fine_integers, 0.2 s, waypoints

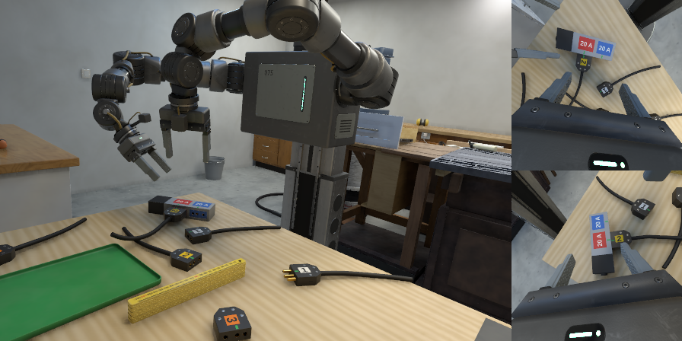R 463 -155 117, -43 58 -70, 80 59 0, 84. L 471 -23 192, -19 -11 -97, -52 85 0, 87. Base. Camera 988 658 368, -73 -64 -24, -67 74 8
46316,-15490,11660,-10754,-21305,-4548,8400,47134,-2348,19174,7874,-28134,838,8736,0,0,0

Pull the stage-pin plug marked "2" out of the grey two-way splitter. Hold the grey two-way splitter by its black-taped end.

46765,-15811,9092,-11303,-20467,-5165,8341,47470,-4943,14673,7890,-28150,884,7600,-1,1,0
